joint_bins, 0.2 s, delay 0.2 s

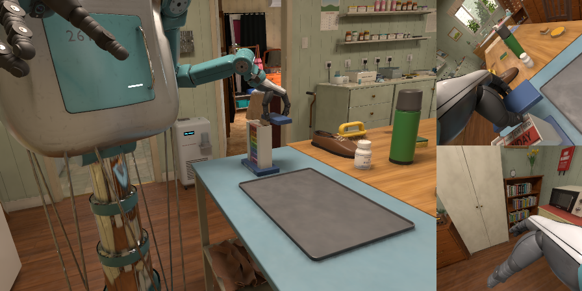R joints 102 32 -108 142 -136 112 7, 412 -147 430, 64 29 -71, 42 -91 0, 96, tips 15 -12 123, 21 106 124, 4 106 125. L joints -41 12 47 130 13 -72 42, 149 553 204, 1 3 -100, -41 -91 -3, 47, tips 15 -16 125, 21 -78 125, 4 -79 125. Torso joints 508. Base. Camera 720 -245 416, -71 64 -30, 68 73 -7

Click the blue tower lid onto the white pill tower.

128 128 128 128 128 128 128 255 128 128 128 128 128 128 128 128 128 119 119 130 132 131 138 124 87 128 128 128 128 128 128 128 128 128 128 128 128 128
